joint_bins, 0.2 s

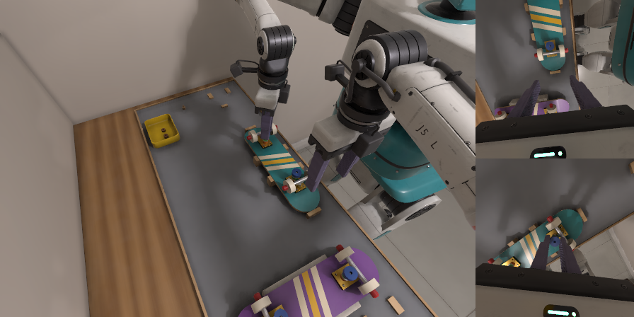R joints 107 40 -103 128 -81 80 -57, 333 -132 92, 0 0 -100, -60 -80 0, 22. L joints 100 35 -78 127 108 -99 10, 306 105 173, 0 0 -100, -100 -10 0, 70. Torso joints 304. Base. Camera 564 297 588, -19 -58 -79, -94 34 -2

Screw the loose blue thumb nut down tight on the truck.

132 127 124 128 129 125 215 0 128 128 128 128 128 128 128 140 128 128 128 128
